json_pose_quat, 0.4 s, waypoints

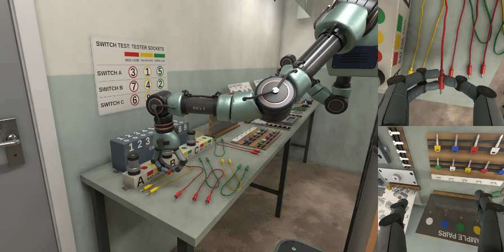R 428 -293 223, 42 -15 -89, -6 98 -19, 126, tips 0 -75 146, 12 74 147, -12 74 147. L 480 522 72, -6 -9 -99, -97 -22 8, 4, tips 0 12 129, 12 -10 130, -12 -10 130. Base. Camera 42 1017 420, 57 -78 -28, -81 -59 1
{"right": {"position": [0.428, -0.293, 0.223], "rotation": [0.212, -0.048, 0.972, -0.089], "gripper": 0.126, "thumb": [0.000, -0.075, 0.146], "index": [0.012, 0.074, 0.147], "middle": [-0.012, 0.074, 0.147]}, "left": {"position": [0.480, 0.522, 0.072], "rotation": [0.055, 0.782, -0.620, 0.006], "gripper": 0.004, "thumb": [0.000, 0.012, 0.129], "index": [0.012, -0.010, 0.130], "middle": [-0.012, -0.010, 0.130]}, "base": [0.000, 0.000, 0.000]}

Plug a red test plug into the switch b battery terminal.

{"right": {"position": [0.428, -0.292, 0.223], "rotation": [0.213, -0.048, 0.972, -0.090]}, "left": {"position": [0.505, 0.476, 0.105], "rotation": [0.027, 0.825, -0.516, 0.228], "gripper": 0.000, "thumb": [0.000, -0.003, 0.119], "index": [0.012, 0.003, 0.123], "middle": [-0.012, 0.002, 0.123]}}
